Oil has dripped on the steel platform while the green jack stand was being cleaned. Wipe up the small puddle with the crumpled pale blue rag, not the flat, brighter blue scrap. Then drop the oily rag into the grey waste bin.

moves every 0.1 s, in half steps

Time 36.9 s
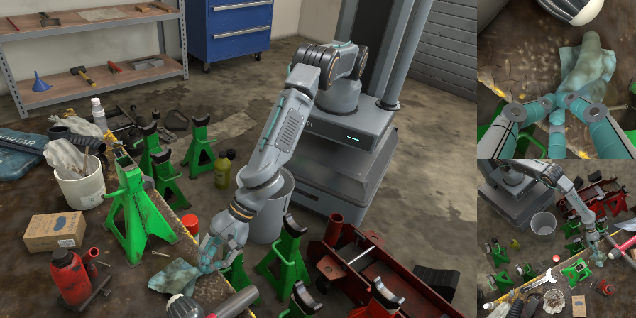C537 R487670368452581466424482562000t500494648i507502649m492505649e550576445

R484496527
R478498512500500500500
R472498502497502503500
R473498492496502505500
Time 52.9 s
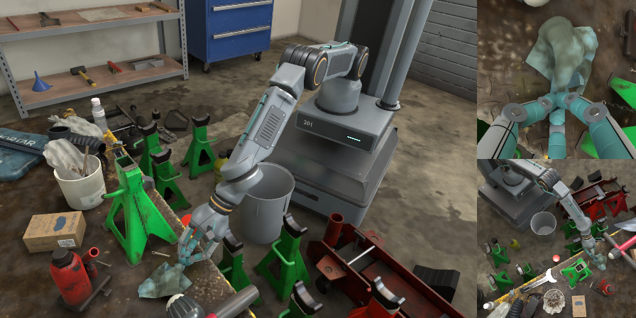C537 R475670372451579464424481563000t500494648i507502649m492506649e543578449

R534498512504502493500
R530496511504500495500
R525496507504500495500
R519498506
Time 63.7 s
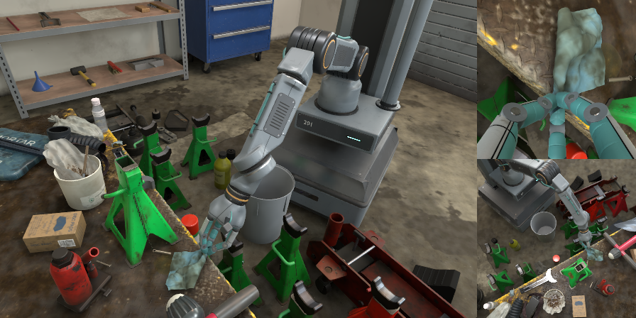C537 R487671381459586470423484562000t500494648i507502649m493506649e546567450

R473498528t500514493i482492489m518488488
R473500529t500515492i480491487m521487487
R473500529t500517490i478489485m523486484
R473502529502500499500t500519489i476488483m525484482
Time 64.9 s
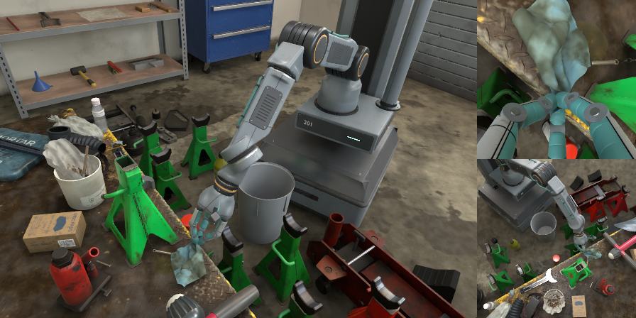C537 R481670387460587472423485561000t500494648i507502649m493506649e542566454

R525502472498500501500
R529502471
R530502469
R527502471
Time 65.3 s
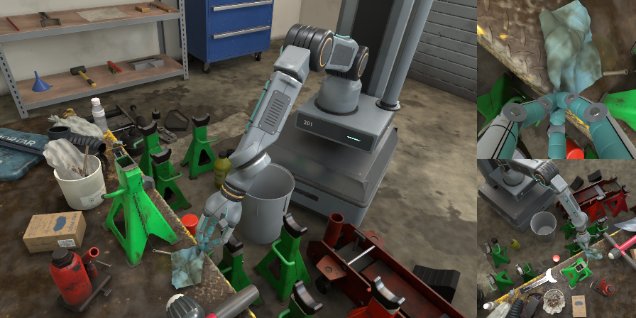C537 R486671383460587471423485562000t500494648i507502649m493506649e545567452

R524500474t500518489i476488483m525484482
R518498480t500517490i478489485m523486484
R512498487499500502500t500515492i480491487m520487487
R505498497t500512494i484493491m516489490
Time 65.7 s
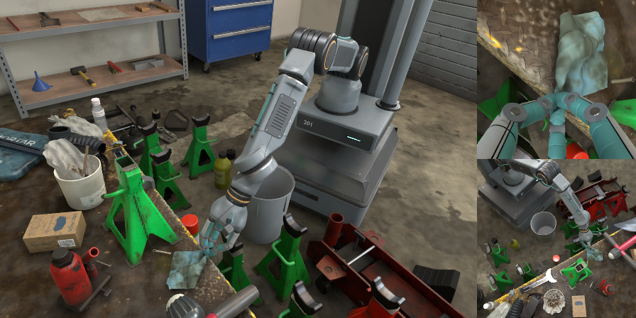C537 R488671379459587471423484562000t500494648i507502649m493506649e547568450

R499498502
R493498510
R485498516501500498500
R481498523
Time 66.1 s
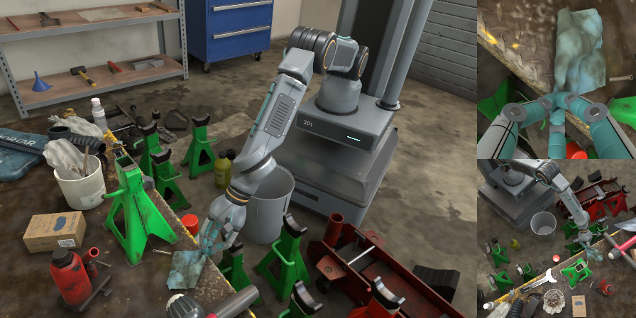C537 R487671381459587471423484562000t500494648i507502649m493506649e547567450

R478498527
R475498528
R476498526501500498500
R476498526
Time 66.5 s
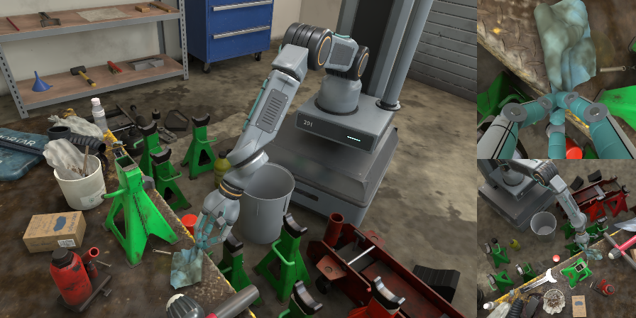C537 R483671385460587471423485562000t500494648i507502649m493505649e544566453

R479500523t500514493i482492489m518488488
R484500518t500515492i480491487m521487487
R488500513t500517490i478489485m523486484
Rt500519489i476488483m525484482
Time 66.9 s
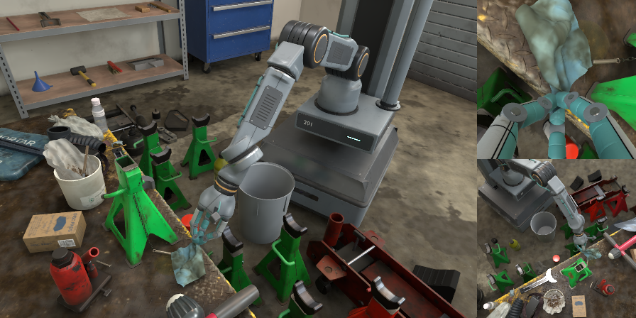C537 R481671388460587471423485562000t500494648i507502649m493505649e542565454

Rt500520488i474487481m527483480
Rt500521487i473487480m528483479
hold
hold
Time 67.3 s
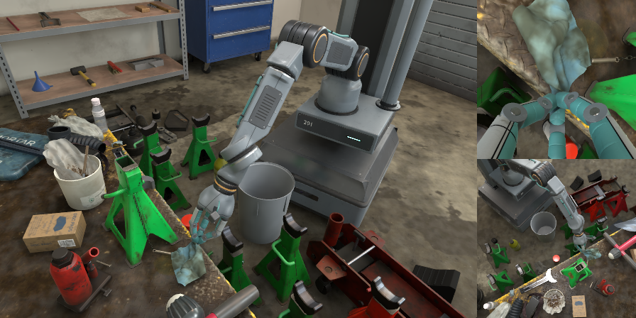C537 R481671389460587472423485562000t500494648i507502649m493505649e542565455

R500488494
R501472488
R507442477500498500500
R511416470499496502500t500516491i479490486m522486485
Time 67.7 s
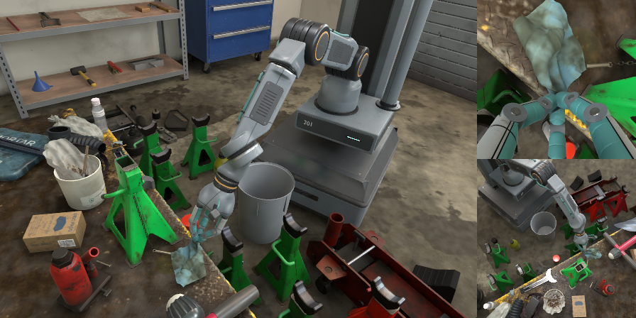C537 R481665386460587471422485561000t500494648i507502649m493506649e543564455

R515394465501486504500t500512494i484493491m516489490
R518384466500478506500
R519384470501468511500
R519392477501464511500
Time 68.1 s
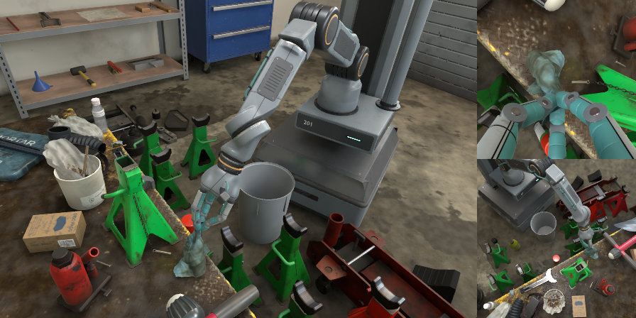C537 R484647381461586467416481551000t500494648i507502649m493506649e547555457

R516412482501468511500
R512434489500474508500
R506462493
R502482499
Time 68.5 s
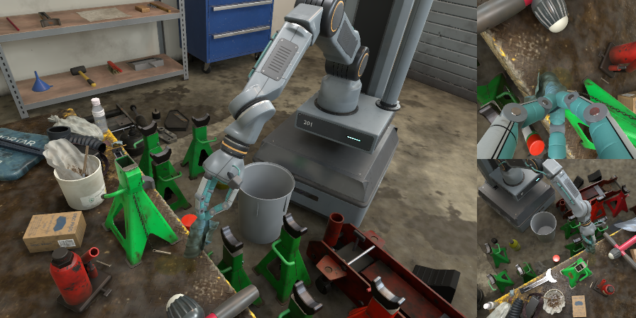C537 R486637378462584462411477539000t500494648i507502649m493506649e549548460

hold
hold
hold
hold
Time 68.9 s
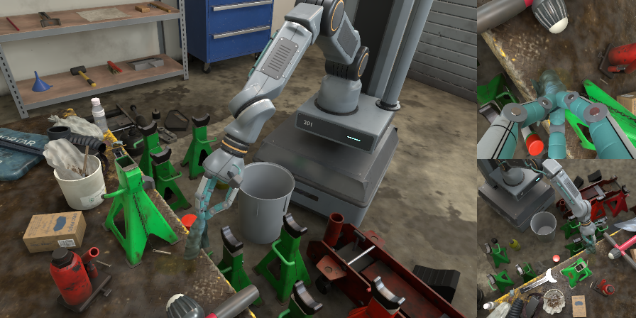C537 R486637378462584461410477538000t500494648i507502649m493506649e549548460

R487500496498504499500
R470504489498510499500
R444510479497520497500
R421516471495528496500
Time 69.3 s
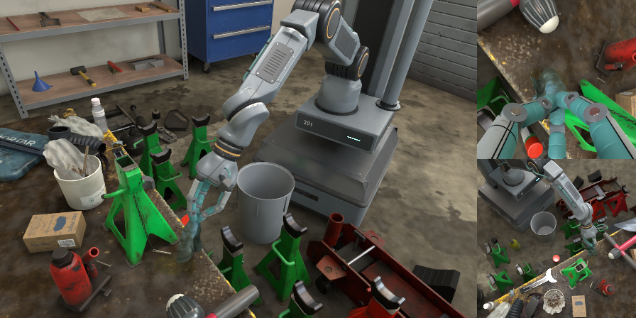C537 R480638376460584463413479545000t500494648i507502649m493506649e547552459

R406522466493534494500
R404528463493536496500
R438540469495528496500t500514493i482492489m519488488
R482554478497518497500t500515491i480491486m521487486
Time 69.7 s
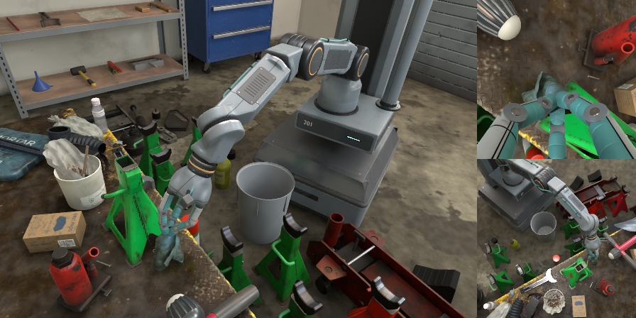C537 R467644371457585468422483560000t500494648i507502649m493506649e540573453

R518562482499508498500t500517490i478489485m523486484
R536568485501502498500t500512493i483493490m517489489
R542570485501500498500t500512494i484493491m516489490
R544570486501500496500
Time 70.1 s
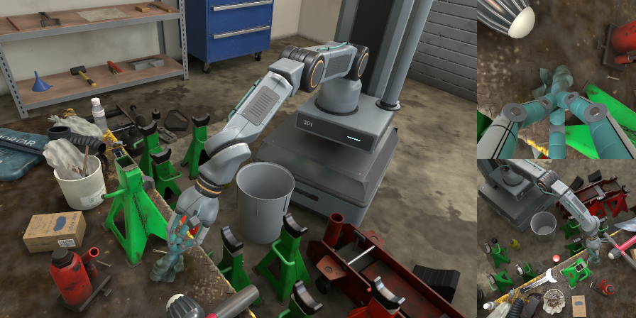C537 R472656368458585470423484562000t500494648i507502649m493506649e541579450

R544570486501500496500
R541568487503500497500
R536562490
R530548490
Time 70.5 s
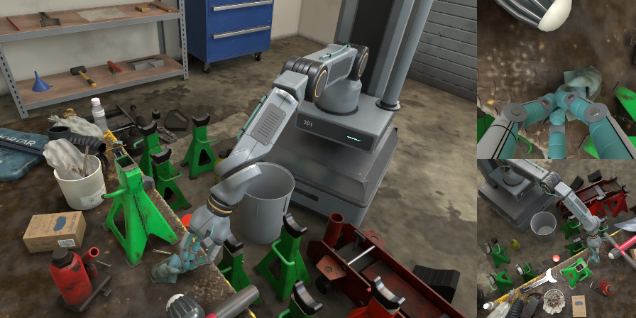C537 R479667366459586471423484562000t500494648i507502649m493506649e544585447

R518530489
R509512484498500501500
R503504484
R500498485497500503500
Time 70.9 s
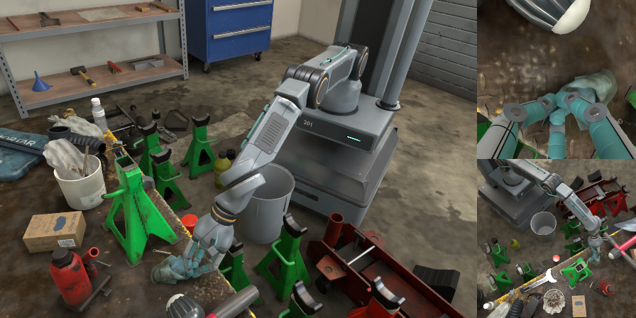C537 R480670364459586470423484562000t500494648i507502649m493506649e545589445

R500498494499500502500
R501496502500500500500
R502498513501500498500
R503496520501500496500
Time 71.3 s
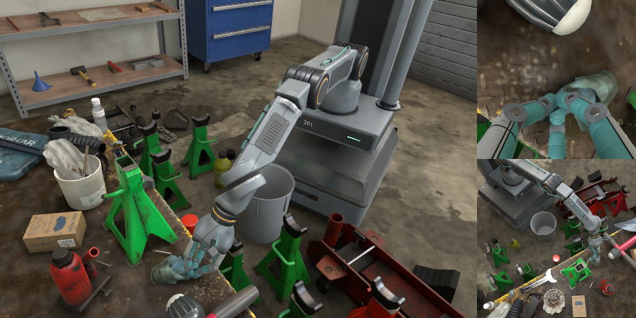C537 R480670364459586470423484562000t500494648i507502649m493506649e545589445

R503496524504500495500
R505496526504500495500
R504498522504500495500
R501496517
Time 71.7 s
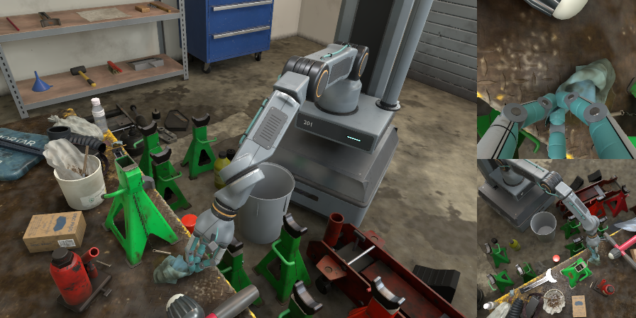C537 R481670368461588472422485561000t500494648i507502649m493506649e545584446

R500496506
R500498500500500500500
R499498489499500502500
R499498483497500503500
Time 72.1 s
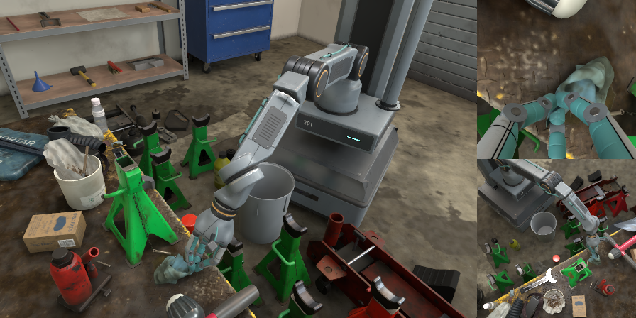C537 R481670367461588472422485561000t500494648i507502649m493506649e544584446

R498498479496500505500
R499496477496500505500
R497496480
R498498485497500503500
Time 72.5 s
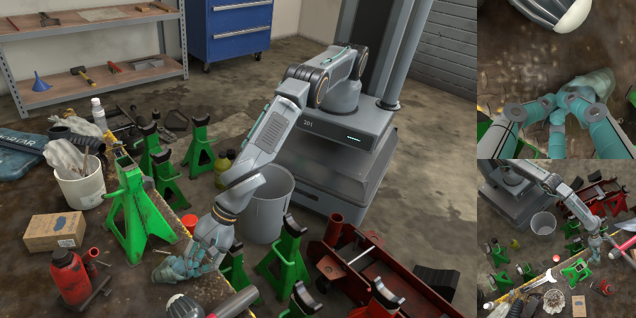C537 R480670364459586471423484562000t500494648i507502649m493506649e545589445

R500498494
R501498502500500500500
R502496513
R503496520503500497500
